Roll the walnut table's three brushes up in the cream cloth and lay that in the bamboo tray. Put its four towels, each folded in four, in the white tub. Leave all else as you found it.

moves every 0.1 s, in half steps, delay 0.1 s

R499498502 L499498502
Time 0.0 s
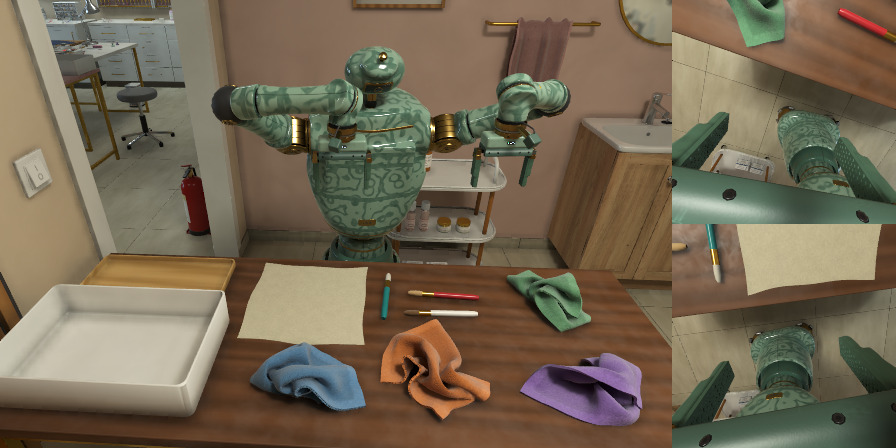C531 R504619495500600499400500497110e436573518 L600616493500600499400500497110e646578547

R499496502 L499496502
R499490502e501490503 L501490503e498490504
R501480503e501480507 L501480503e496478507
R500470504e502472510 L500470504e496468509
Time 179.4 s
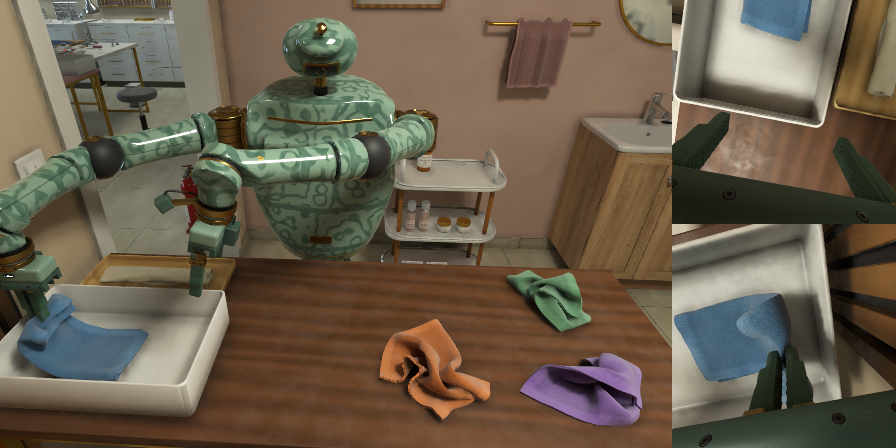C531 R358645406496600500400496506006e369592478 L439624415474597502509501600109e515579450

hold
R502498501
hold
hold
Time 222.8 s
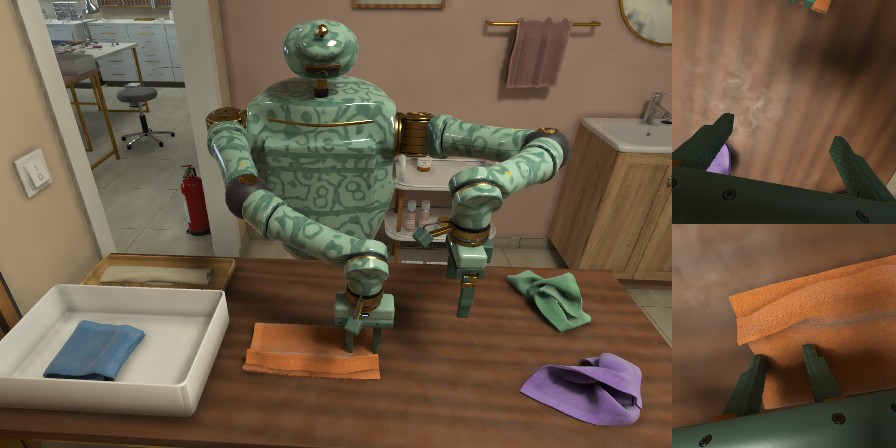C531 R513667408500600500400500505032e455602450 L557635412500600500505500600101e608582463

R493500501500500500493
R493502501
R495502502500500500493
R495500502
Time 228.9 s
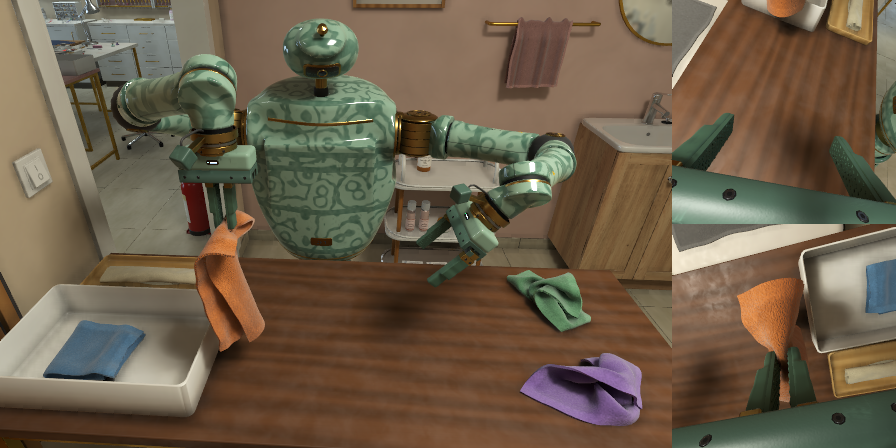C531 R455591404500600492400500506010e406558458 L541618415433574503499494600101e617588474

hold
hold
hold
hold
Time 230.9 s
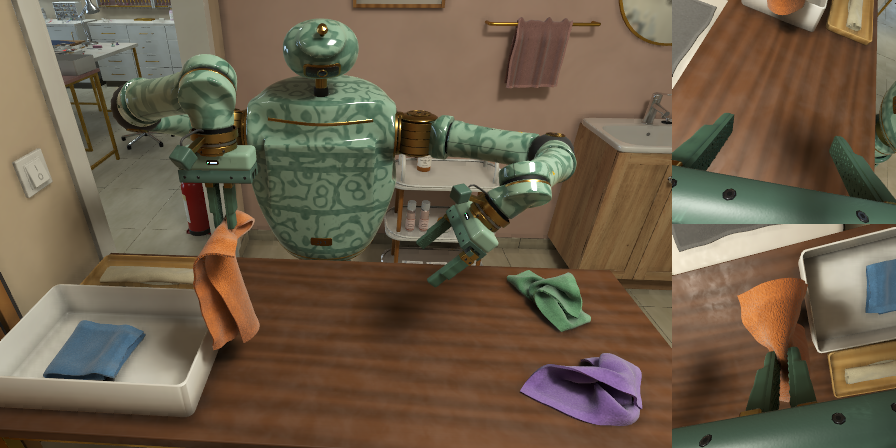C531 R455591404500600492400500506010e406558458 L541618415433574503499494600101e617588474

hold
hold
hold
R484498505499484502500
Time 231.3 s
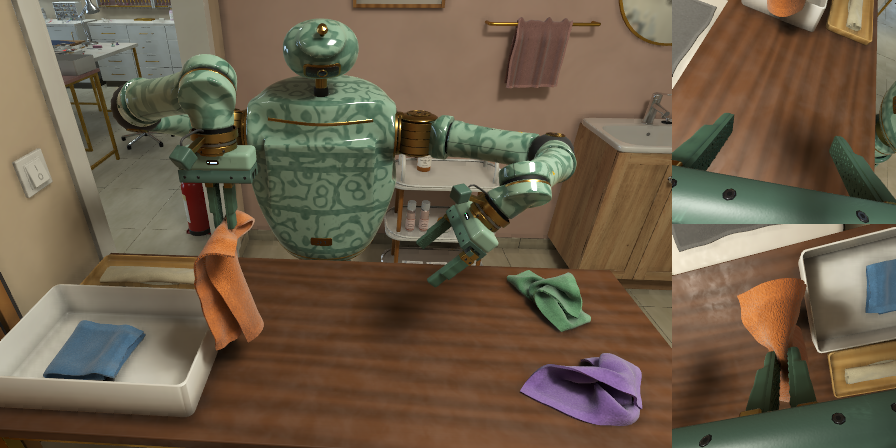C531 R455591404500600492400500506010e406558458 L541618415433574503499494600101e617588474

R471498510498470504500
R463498511498464504500
R464498509497464505500
R466498510497462505500
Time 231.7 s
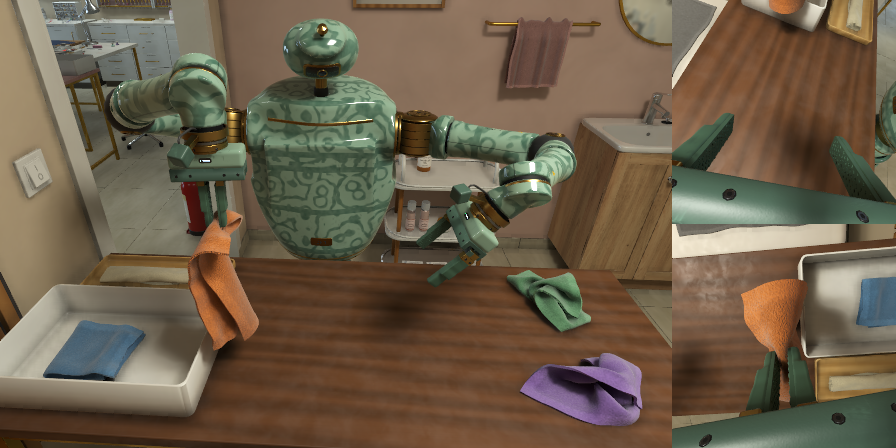C531 R449591406499599490401498485010e399560459 L541618415433574503499494600101e617588474

R466498510500464504500
R466496510500464504500
R466498510497464505500e475520505
R466498510498464504500
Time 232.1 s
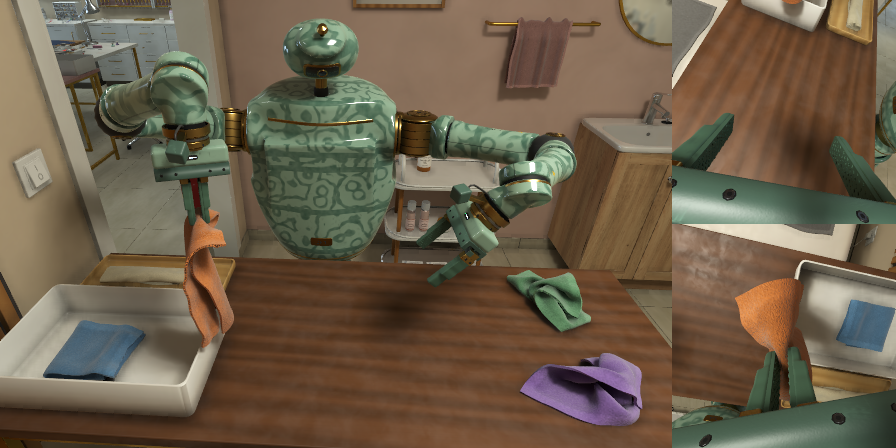C531 R442591407499599489408495461010e395562460 L541618415433574503499494600101e617588474

R466498510498464504500
R466498510498464504500
R466498510499464506500e476502517
R466498510499464506500e473498522
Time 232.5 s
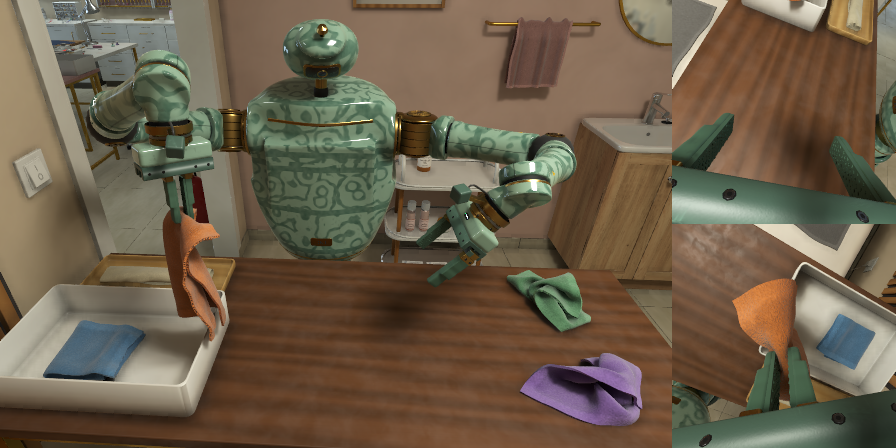C531 R434591409499599487424491436010e387566463 L541618415433574503499494600101e617588474

R466498510498464504500e473498522
R471500513498466504500
R477504515500466504500
R480506517502468505500e481504515
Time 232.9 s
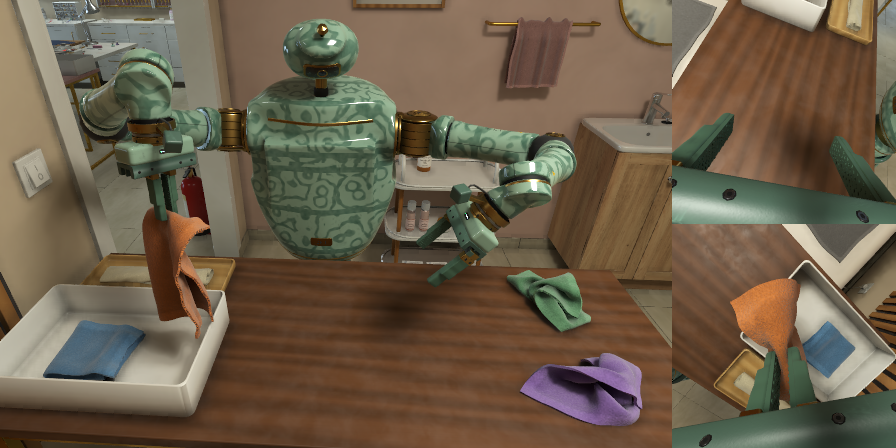C531 R428591411499599486441488420010e383567467 L541618415433574503499494600101e617588474

R480506517502468505500e480504517
R480506517500468504496e482508514
R480508517500468504500e481508515
R480508517500468504500e480508517
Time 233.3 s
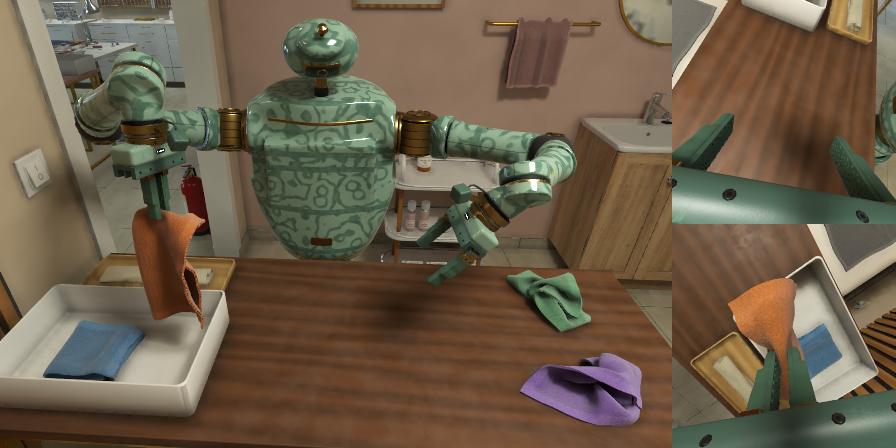C531 R423593414499599486466487407009e378569470 L541618415433574503499494600101e617588474

R480506517500468504500e480510517
R480506517500468504500e483506516
R481510515502470505500e481506520
R488524519505482503500e484512514
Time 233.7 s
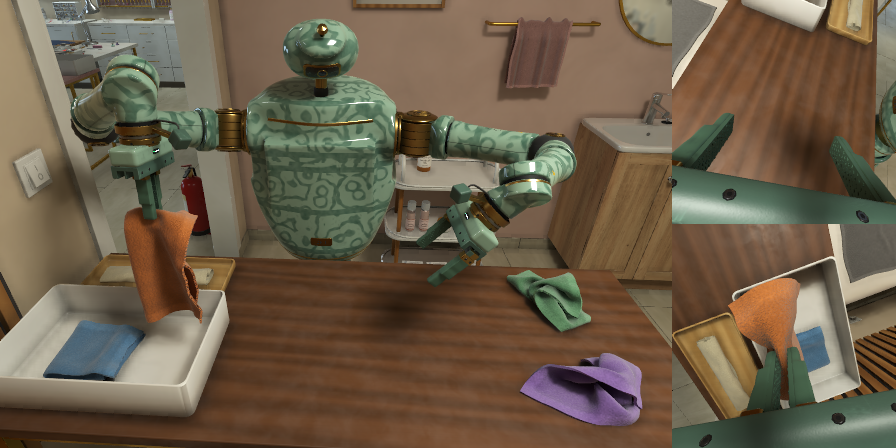C531 R419594418499599486489486402009e374570474 L541618415433574503499494600101e617588474

R498538521507494499497e486516511
R502546523510500498500
R500546522512500499500
R501544521513500500500
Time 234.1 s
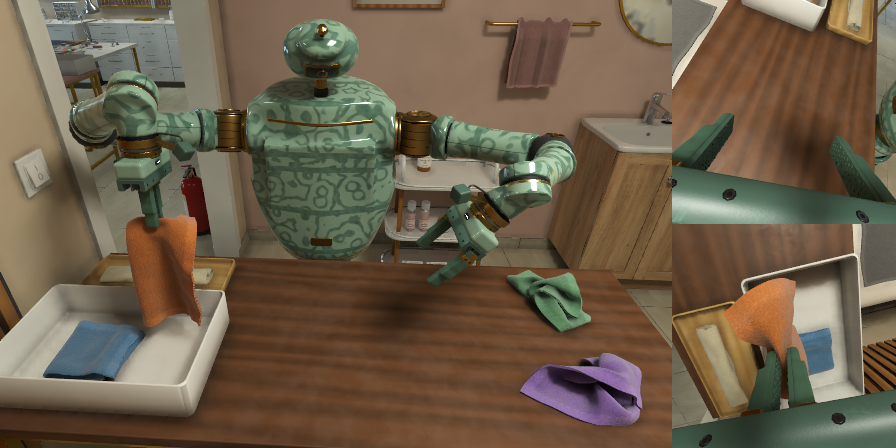C531 R418603422500600492495492401008e371574476 L541618415433574503499494600101e617588474

R502544519516500499500
R501528512512500499497
hold
R501498503
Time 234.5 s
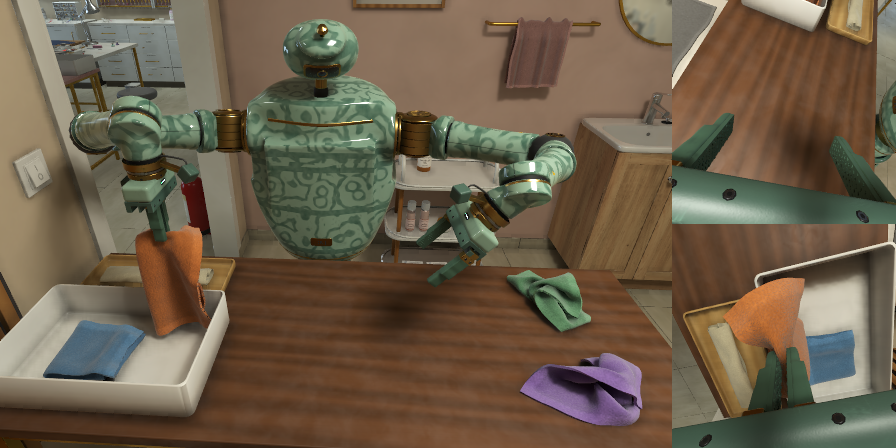C531 R418610425500600500495500400007e371576476 L541618415433574503499494600101e617588474

hold
hold
hold
hold
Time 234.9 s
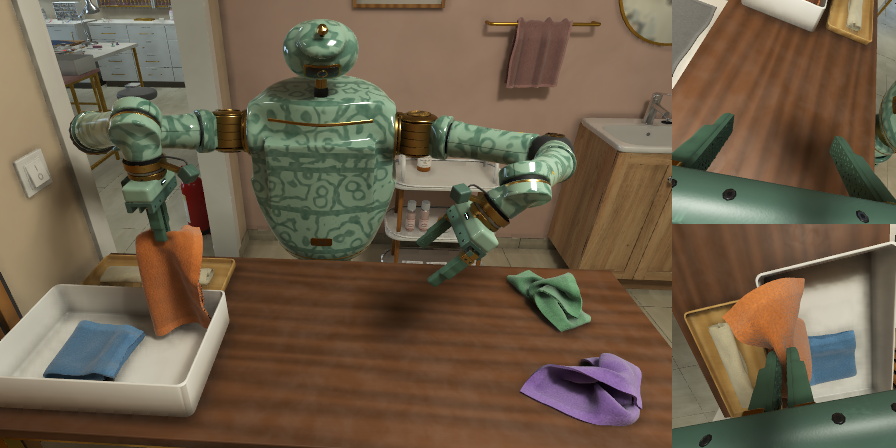C531 R418610425500600500495500400007e371576476 L541618415433574503499494600101e617588474

hold
hold
hold
hold
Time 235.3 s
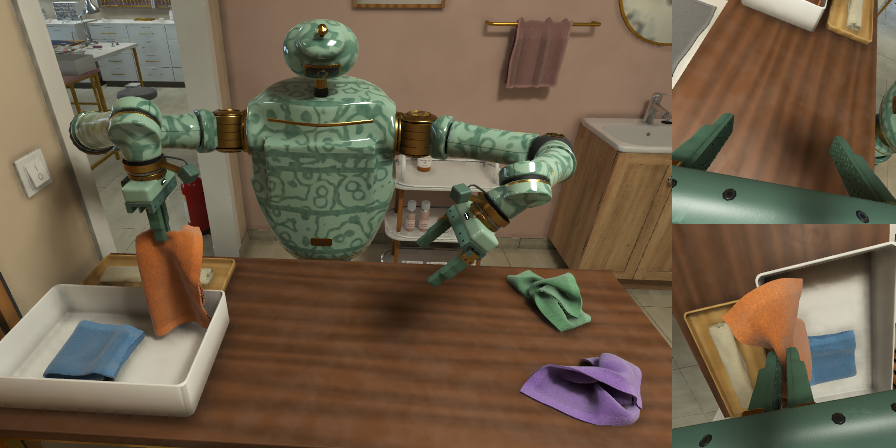C531 R418610425500600500495500400007e371576476 L541618415433574503499494600101e617588474

R500508487504500500500
R497518470507500499500
R497522456
R496520449498500499500
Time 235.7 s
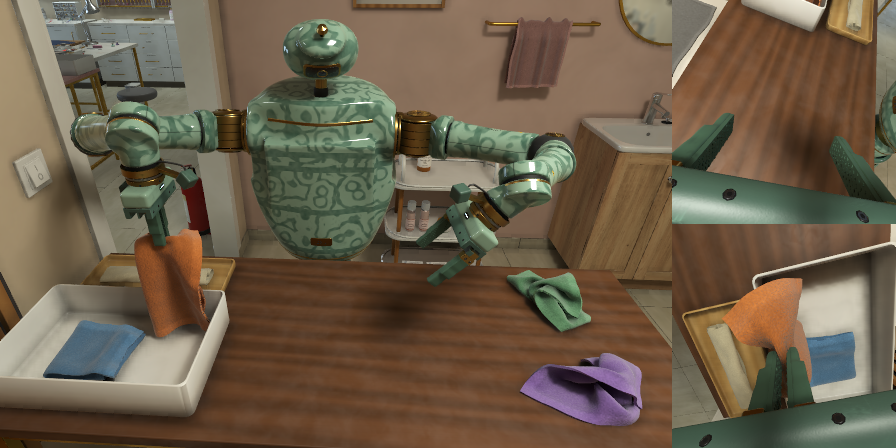C531 R418613420500600503495503400007e374578472 L541618415433574503498494600101e617588474

R496520445495500502500
R494522444493500501500
R494528439493500501500
R495534437491500500500
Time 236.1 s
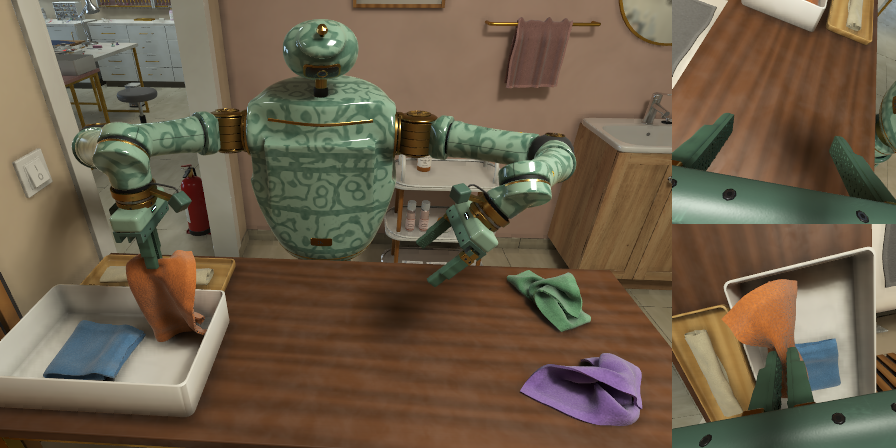C531 R417617408500600500495500400007e379583466 L541618415433574503498494600101e617588474

R496540436491500500500
R495546437493500501500
R495552437490500502500
R495556442488500501500
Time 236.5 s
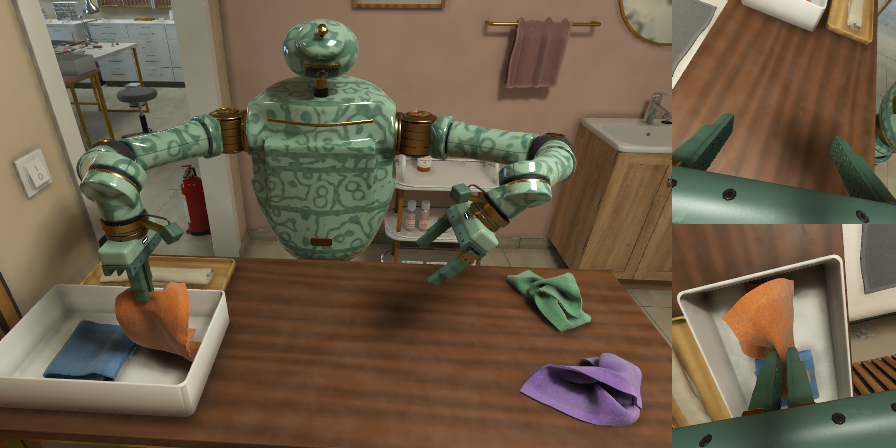C531 R416627395500600496495496400007e386590459 L541618415433574503498494600101e617588474

R495556446488500501500
R496556449488500501500
R496554454490500502500
R495548460493500501500
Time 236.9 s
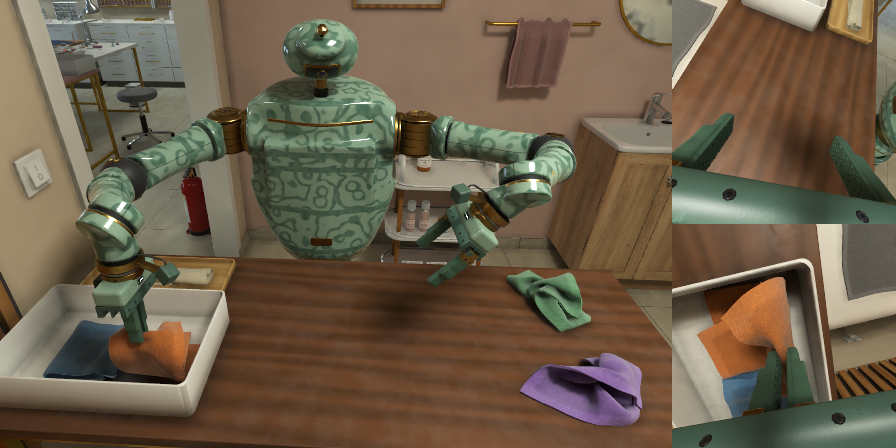C531 R416639383499599489495489401007e392598456 L541618415433574503498494600101e617588474

R498528477
R500508491
hold
R499498502497500501500
